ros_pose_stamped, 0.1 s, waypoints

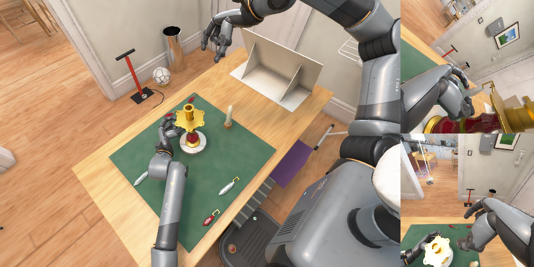R 573 -134 421, 12 47 -88, 93 -37 -8, 33, tips 17 13 123, 27 80 125, 6 44 75, -13 40 67. L 635 -15 137, 1 -100 0, -97 -1 26, 10, tips 17 -28 108, 26 -65 109, 6 -44 75, -13 -40 67. Camera 240 243 762, 39 -37 -84, -72 -70 -3
right_pose: {position: {x: 0.5730, y: -0.1345, z: 0.4211}, orientation: {x: -0.807, y: -0.536, z: -0.184, w: 0.169}}
right_gripper: {position: 0.0329}
right_thumb: {thumb_x: 0.0168, thumb_y: 0.0126, thumb_z: 0.1232}
right_index: {index_x: 0.0266, index_y: 0.0802, index_z: 0.1252}
right_middle: {middle_x: 0.0056, middle_y: 0.0438, middle_z: 0.0746}
right_ring: {ring_x: -0.0131, ring_y: 0.0402, ring_z: 0.0665}
left_pose: {position: {x: 0.6348, y: -0.0150, z: 0.1370}, orientation: {x: 0.562, y: -0.426, z: 0.436, w: 0.559}}
left_gripper: {position: 0.0102}
left_thumb: {thumb_x: 0.0172, thumb_y: -0.0276, thumb_z: 0.1078}
left_index: {index_x: 0.0256, index_y: -0.0650, index_z: 0.1092}
left_middle: {middle_x: 0.0056, middle_y: -0.0436, middle_z: 0.0745}
left_ring: {ring_x: -0.0131, ring_y: -0.0405, ring_z: 0.0667}

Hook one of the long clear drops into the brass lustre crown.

right_pose: {position: {x: 0.5732, y: -0.1342, z: 0.4212}, orientation: {x: -0.810, y: -0.531, z: -0.183, w: 0.169}}
right_thumb: {thumb_x: 0.0168, thumb_y: 0.0123, thumb_z: 0.1233}
right_index: {index_x: 0.0263, index_y: 0.0804, index_z: 0.1252}
right_middle: {middle_x: 0.0056, middle_y: 0.0439, middle_z: 0.0743}
right_ring: {ring_x: -0.0133, ring_y: 0.0402, ring_z: 0.0661}
left_pose: {position: {x: 0.6391, y: -0.0108, z: 0.1370}, orientation: {x: 0.535, y: -0.459, z: 0.411, w: 0.578}}
left_gripper: {position: 0.0109}
left_thumb: {thumb_x: 0.0171, thumb_y: -0.0270, thumb_z: 0.1079}
left_index: {index_x: 0.0258, index_y: -0.0650, index_z: 0.1092}
left_middle: {middle_x: 0.0056, middle_y: -0.0436, middle_z: 0.0747}
left_ring: {ring_x: -0.0132, ring_y: -0.0405, ring_z: 0.0668}
